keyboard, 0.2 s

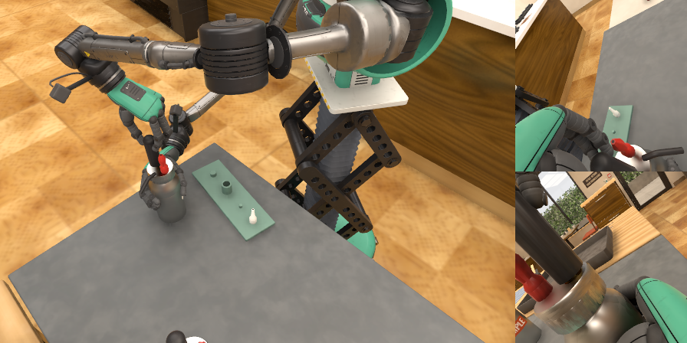R -205 702 553, 44 26 -86, -89 -1 -46, 48, tips 16 14 123, 21 76 125, 5 77 125, -12 82 121, -27 87 109. L -226 554 584, -1 100 1, -96 -1 27, 18, tips 15 -30 124, 24 -64 125, 6 -63 125, -10 -43 56, -22 -42 51. Base. Camera 794, 0 74 67, 100 -1 0

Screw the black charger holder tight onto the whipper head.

R> x15 L> r1 w1 thumb 1 15 4 index 1 -8 2 middle 0 -8 3
